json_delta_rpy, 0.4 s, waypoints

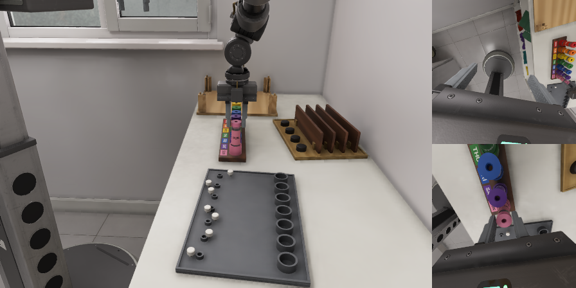R 327 -486 118, 0 0 -100, 47 -88 0, 33. L 457 11 417, 0 0 -100, 0 -100 0, 110. Camera -478 -911 473, 77 47 -42, 52 -85 0

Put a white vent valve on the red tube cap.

{"right": {"position": {"x": 0.6, "y": 0.0, "z": 2.0}, "rotation": {"roll": -0.1, "pitch": 0.1, "yaw": 0.0}, "grip": 0.40}, "left": {"position": {"x": 0.3, "y": -0.9, "z": -0.2}, "rotation": {"roll": 0.1, "pitch": 0.0, "yaw": 0.0}}}
